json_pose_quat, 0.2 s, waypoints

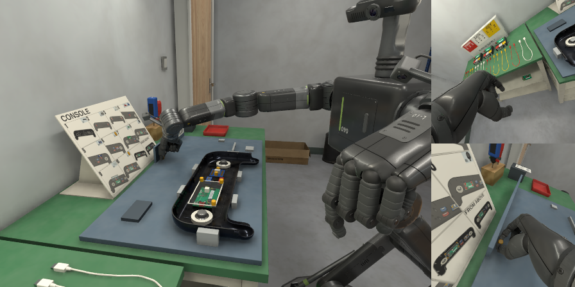R 680 -344 34, 33 -9 -94, -28 -96 0, 2, tips 15 33 124, 16 57 125, 6 44 68, -10 41 60, -21 41 54. L 382 451 247, 0 0 -100, -100 0 0, 24, tips 15 -19 124, 15 -74 125, 6 -43 74, -10 -40 66, -21 -39 59. Base. Camera 580 675 428, -11 -94 -32, -99 12 1
{"right": {"position": [0.680, -0.344, 0.034], "rotation": [0.023, 0.974, -0.141, 0.174], "gripper": 0.002, "thumb": [0.015, 0.033, 0.124], "index": [0.016, 0.057, 0.125], "middle": [0.006, 0.044, 0.068], "ring": [-0.010, 0.041, 0.060], "little": [-0.021, 0.041, 0.054]}, "left": {"position": [0.382, 0.451, 0.247], "rotation": [0.001, -0.706, 0.708, 0.001], "gripper": 0.024, "thumb": [0.015, -0.019, 0.124], "index": [0.015, -0.074, 0.125], "middle": [0.006, -0.043, 0.074], "ring": [-0.010, -0.040, 0.066], "little": [-0.021, -0.039, 0.059]}, "base": [0.000, 0.000, 0.000]}

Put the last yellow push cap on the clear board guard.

{"right": {"position": [0.668, -0.312, 0.050], "rotation": [0.016, 0.980, -0.099, 0.175], "gripper": 0.000, "thumb": [0.015, 0.037, 0.123], "index": [0.016, 0.053, 0.124], "middle": [0.006, 0.044, 0.067], "ring": [-0.010, 0.041, 0.059], "little": [-0.021, 0.041, 0.055]}, "left": {"gripper": 0.025, "little": [-0.021, -0.040, 0.059]}}
